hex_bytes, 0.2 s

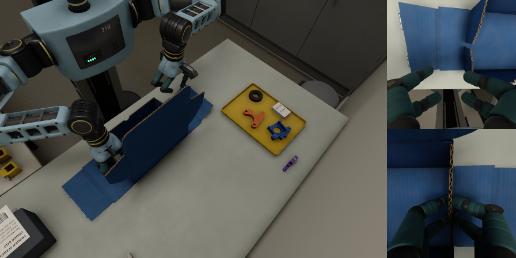R -194 716 284, 20 96 -18, -67 0 -74, 0, tips 18 -7 130, 19 5 120, -19 7 128, -19 -7 128. L -38 635 536, -7 99 -8, -64 -11 -76, 43, tips 18 23 109, 19 -36 127, -19 -23 109, -19 23 109. Base. Camera 739, 5 86 51, 100 -6 0

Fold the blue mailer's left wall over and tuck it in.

80D7FB7D18118147FEFFF800800800800800800800800800800800800800800800800800800AE28008008008008AD74980080D7F98007F47F6800800800
